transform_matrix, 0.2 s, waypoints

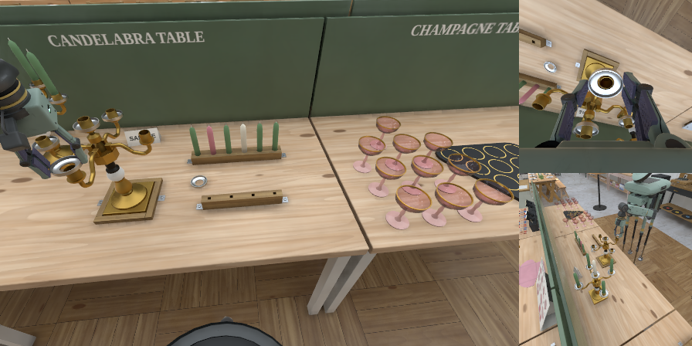R 720 218 1030, 19 2 -98, -11 99 0, 56. Base. Camera 232 -30 1353, 67 -26 -70, -36 -93 0
matrix: -0.976 -0.113 0.188 0.720 -0.111 0.994 0.022 0.218 -0.189 0.000 -0.982 1.030; gripper: 0.056
base: 0.000 0.000 0.000

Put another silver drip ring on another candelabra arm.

matrix: -0.976 -0.113 0.188 0.721 -0.111 0.994 0.021 0.219 -0.189 0.000 -0.982 1.030; gripper: 0.052
